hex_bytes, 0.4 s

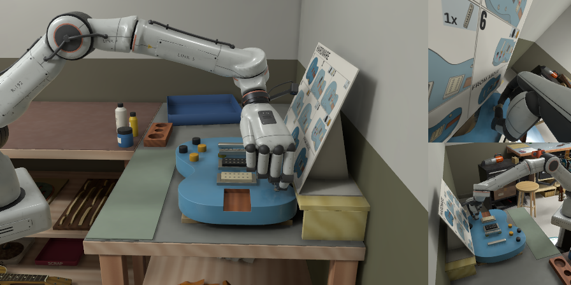R 139 441 881, 1 100 -4, 24 -4 -97, 0, tips 25 52 154, 26 79 156, 9 64 89, -14 61 79, -31 59 72. Base. Camera 512, 0 35 94, 100 0 0

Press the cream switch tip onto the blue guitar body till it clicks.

8087EB81B800800800FEE800800800800800800800800800800800800800800800800800800
